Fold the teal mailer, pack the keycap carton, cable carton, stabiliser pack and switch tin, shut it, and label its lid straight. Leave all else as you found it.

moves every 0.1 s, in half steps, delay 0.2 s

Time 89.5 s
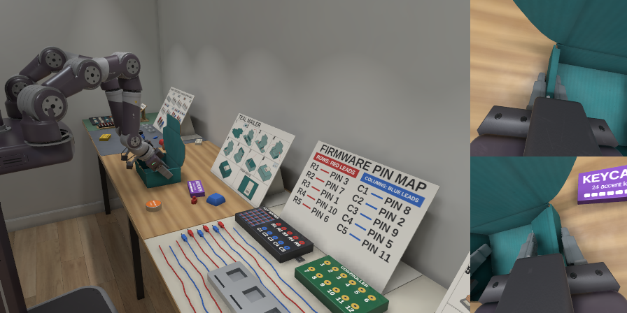C520 R430643579551577537542515411045e400530557 L410648624553580528544502410015e362536599

R513518496469500487500
R508508493471500488500
R503498491478500490490
R504496492
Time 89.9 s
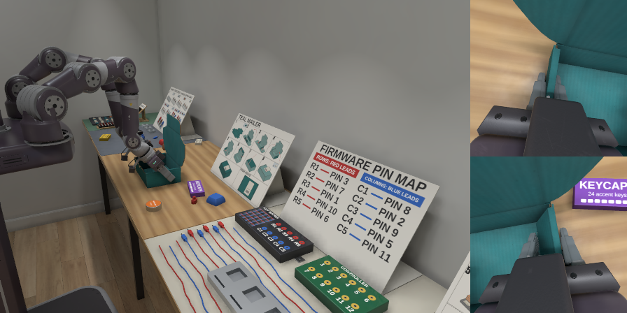C520 R432647578559578519543490410042e394533561 L410648624553580529544502410015e362536599

R503498495502502499490
R504500494508502504490
R504502494509502503490
R503500495509502503490
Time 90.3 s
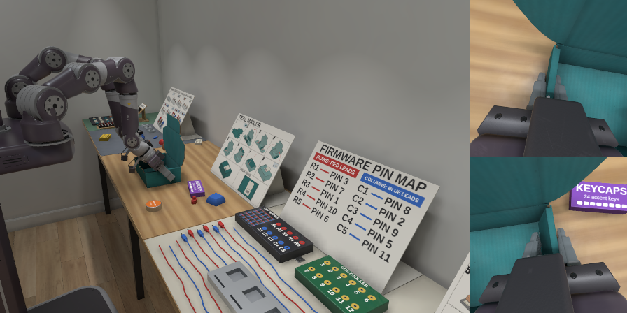C520 R433647577559579520543490410030e395533561 L410648624553580528544502410015e362536600

R503502495508502504490
R503502495507502502490
R501504496505502503490
R501504496503502501491
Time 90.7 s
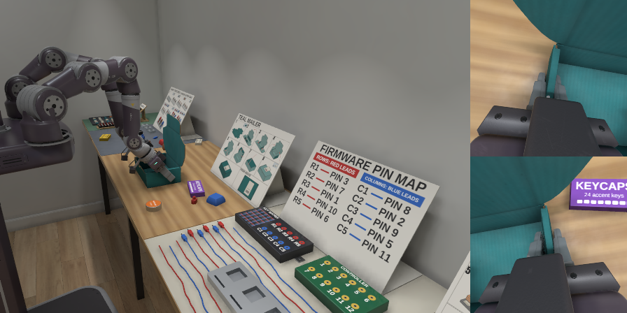C520 R433647577556579526543499410018e398532558 L410648624553580528544502410015e362536600

R501506497500502500492
R501506497495502497500
R499508498491500497500
R499510496490500495500
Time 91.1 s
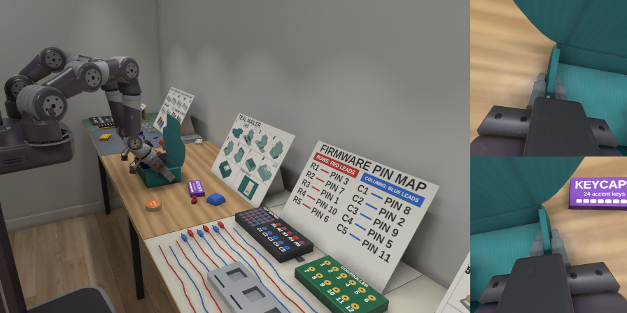C520 R433647577556579527543500410014e399533558 L410648624553580528544502410015e362537600

R501512496490502495500
R501516496
R501520497
R501524497495502497500
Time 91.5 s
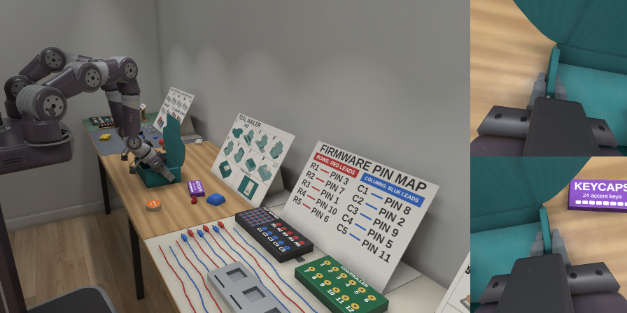C520 R433647576557579524544496410015e398533559 L410648624553580528544502410015e362537600

R501528497
R501528497
R501526497497504497510
R501526497
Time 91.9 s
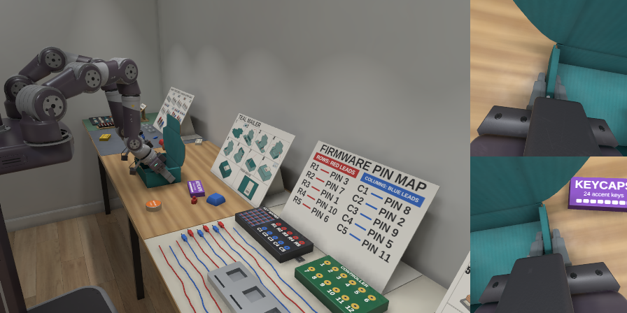C520 R433648576556579524544496410016e398534559 L410648624553580528544502410015e362537600

R501526497497502497500
R502522499500502494500
R502524499501502491487
R502526499
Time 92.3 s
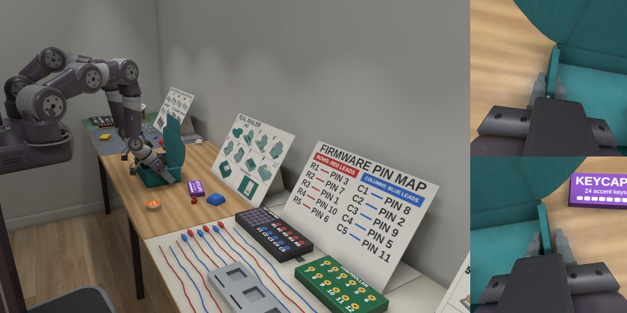C520 R433650576554581523544496410027e399534559 L410648624553580528544502410015e362537600

R502528499
hold
R504530499
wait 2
R505520496501502489492
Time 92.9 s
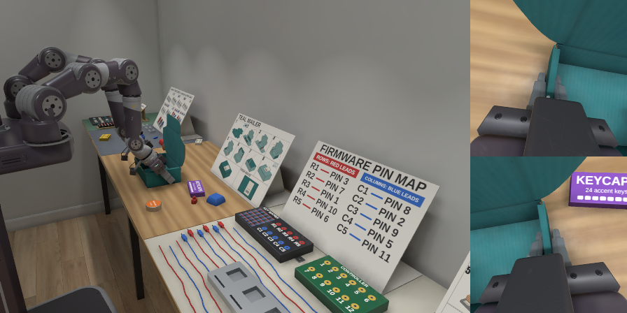C520 R433650576554581523544496410016e399534559 L410648624553580528544502410015e362537600

R506512494501502489492
R506502494501502489492
R506496494499500490500
R504490494496500489500
